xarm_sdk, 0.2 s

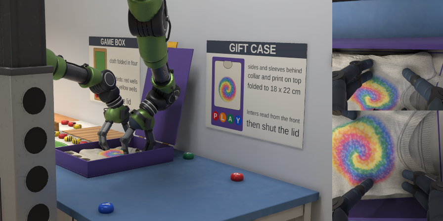R 409 69 35, -11 16 -98, 96 -25 -15, 49, tips 0 -34 146, 12 33 147, -12 32 146. L 431 192 35, -18 -5 -98, 94 -30 -16, 51, tips 0 34 145, 12 -33 147, -12 -33 146. Base. Camera -824 -1128 454, 75 64 -16, 65 -76 0
right.set_servo_cartesian([409.4, 68.9, 35.4, -171.3, -7.4, 74.0])
right.set_gripper_position(334)
right.move_thumb(0.0, -34.1, 145.9)
right.move_index(11.5, 33.1, 146.9)
right.move_middle(-11.5, 31.9, 146.5)
left.set_servo_cartesian([431.2, 191.5, 34.7, -170.9, 5.8, 73.0])
left.set_gripper_position(342)
left.move_thumb(0.0, 34.4, 145.4)
left.move_index(11.5, -33.4, 146.7)
left.move_middle(-11.5, -33.3, 146.5)
base.move(0.0, 0.0, 0.0)

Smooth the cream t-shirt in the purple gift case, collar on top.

right.set_servo_cartesian([409.6, 69.0, 34.8, -171.1, -7.5, 74.0])
right.set_gripper_position(364)
right.move_thumb(0.0, -34.4, 145.9)
right.move_index(11.5, 33.4, 147.1)
right.move_middle(-11.5, 39.5, 147.6)
left.set_servo_cartesian([432.3, 191.4, 32.9, -170.7, 5.8, 73.1])
left.set_gripper_position(382)
left.move_thumb(0.0, 40.8, 146.6)
left.move_index(11.5, -33.0, 146.0)
left.move_middle(-11.5, -33.2, 146.9)
